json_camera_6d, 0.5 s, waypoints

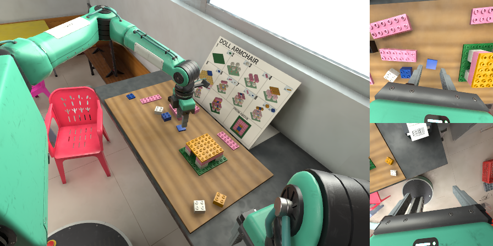R 107 228 317, -8 72 69, 39 66 -64, 110. L -12 -13 860, -7 72 69, 35 67 -66, 47. Base. Camera 642, 8 -72 -69
{"right": {"position": [0.107, 0.228, 0.317], "rotation": [0.916, -0.218, 0.337, 0.393, 0.657, -0.644], "gripper": 0.110}, "left": {"position": [-0.012, -0.013, 0.860], "rotation": [0.932, -0.195, 0.305, 0.354, 0.666, -0.657], "gripper": 0.047}, "base": [0.000, 0.000, 0.000]}

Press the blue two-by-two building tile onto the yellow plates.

{"right": {"position": [0.107, 0.228, 0.317], "rotation": [0.916, -0.219, 0.336, 0.393, 0.656, -0.644], "gripper": 0.110}, "left": {"position": [-0.012, -0.006, 0.867], "rotation": [0.931, -0.200, 0.306, 0.358, 0.669, -0.651], "gripper": 0.047}, "base": [0.000, 0.000, 0.000]}
